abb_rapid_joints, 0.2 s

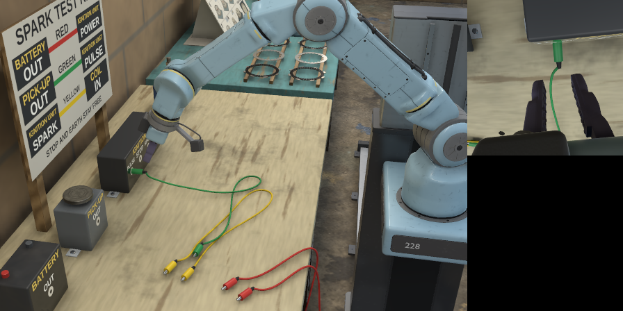R joints 72 41 -14 88 7 33 -17, 163 -640 951, 4 -40 -92, -99 -11 1, 27. Torso joints 504. Base. Camera 1264 -220 1619, -85 -17 -50, -20 98 -1
MoveAbsJ [71.8,41.3,-13.7,87.8,6.9,33.2,-17.2], vmax, fine, tool0;
g_MoveTo 27.4;
Set_torso [503.9];
Set_base [0.0,0.0,0.0];

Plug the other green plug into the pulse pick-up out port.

MoveAbsJ [74.5,36.5,-7.9,93.6,6.8,30.8,-24.9], vmax, fine, tool0;
Set_base [-0.1,0.0,0.0];
